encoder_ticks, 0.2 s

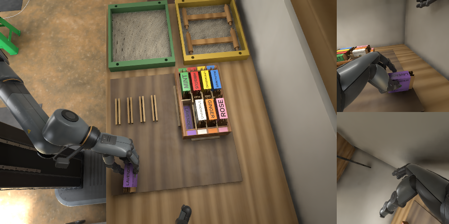R joints -18 7 -5 139 7 -39 102, 530 -241 336, 75 66 1, 64 -72 -26, 96, tips 17 -13 122, 29 106 124, 6 107 125, -18 107 121. L joints -22 12 -58 114 -40 -43 79, 356 -94 87, 17 -55 -82, -99 -9 -14, 13, tips 17 -26 123, 25 -66 125, 6 -44 75, -13 -40 66. Torso joints 798. Camera 471 -152 722, 3 34 -94, 99 -10 0
1838,2130,1988,3627,2128,1605,3211,96,17,-13,122,29,106,124,6,107,125,-18,107,121,1802,2186,1383,3347,1595,1560,2942,13,17,-26,123,25,-66,125,6,-44,75,-13,-40,66,798

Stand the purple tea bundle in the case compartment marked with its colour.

1838,2130,1988,3627,2128,1605,3211,96,17,-13,122,29,106,124,6,107,125,-18,107,121,1802,2186,1383,3346,1595,1560,2942,0,17,-34,122,24,-58,122,6,-44,71,-13,-40,65,798
